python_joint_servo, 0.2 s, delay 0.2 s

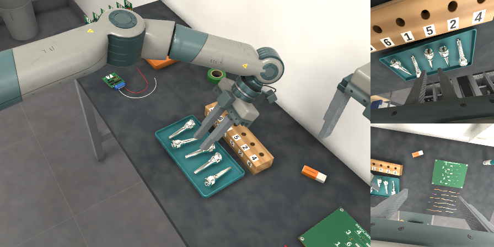R joints 101 23 -81 71 -84 106 -130, 707 -150 306, 0 0 -100, 0 -100 0, 128. L joints 85 16 -100 54 -70 109 -150, 625 173 64, -58 10 -81, -17 -99 0, 29. Torso joints 673. Camera 253 -277 796, 38 54 -75, 84 -55 3
right.servo_j([1.770, 0.399, -1.414, 1.245, -1.471, 1.848, -2.267])
right.gripper.move(0.128)
left.servo_j([1.484, 0.282, -1.740, 0.949, -1.227, 1.909, -2.622])
left.gripper.move(0.029)
torso.move(0.673)

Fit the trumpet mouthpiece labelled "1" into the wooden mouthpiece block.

left.servo_j([1.468, 0.267, -1.747, 0.924, -1.240, 1.904, -2.638])
